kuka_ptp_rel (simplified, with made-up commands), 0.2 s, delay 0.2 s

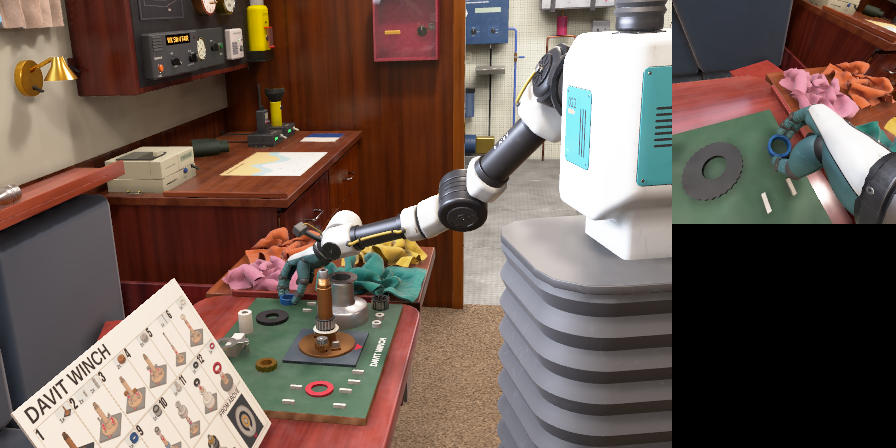R joints 23 34 43 21 -29 53, 499 -618 34, 36 18 -92, 47 -89 1, 33, tips 14 24 124, 24 71 126, 6 73 125, -10 40 63, -21 39 57. Torso joints 405. Base. Camera 478 971 677, -6 -96 -28, -100 7 -4

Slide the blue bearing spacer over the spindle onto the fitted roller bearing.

GRIP(17.7)
SET_thumb({thumb_x 1.4, thumb_y 0.0, thumb_z 0.3})
SET_ring({ring_x 0.0, ring_y 0.0, ring_z -1.3})
SET_little({little_x -0.2, little_y -0.1, little_z -1.0})
